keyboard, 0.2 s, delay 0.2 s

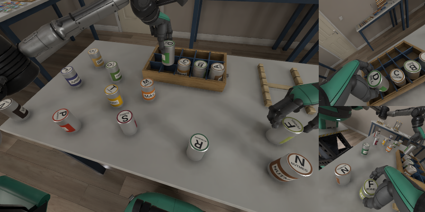R 339 349 189, -8 96 -27, -96 -1 28, 59, tips 15 10 124, 24 84 126, 6 84 125, -10 41 66, -21 39 60. L 8 279 495, 10 99 -2, -29 1 -96, 39, tips 15 -19 124, 24 -76 125, 6 -70 125, -10 -43 56, -22 -42 51. Base. Head 17 43. Camera 1244, -4 79 61, 100 5 0

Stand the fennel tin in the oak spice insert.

R> x13 thumb 0 2 0 index 0 -3 0 middle 0 -3 0 L> f21 x14
